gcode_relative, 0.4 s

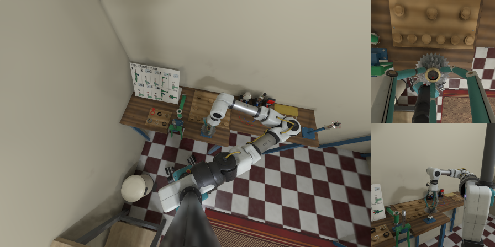R 312 -317 899, 0 0 -100, -91 -43 1, 47, tips 0 -30 199, 26 15 200, -26 14 200. Base. Camera 106 -33 1782, 33 -14 -93, -41 -91 0

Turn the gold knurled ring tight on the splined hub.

G91 G1 X0.4 Y0.2 Z-0.2 A0.2 B-0.1 C47.7 S46.5
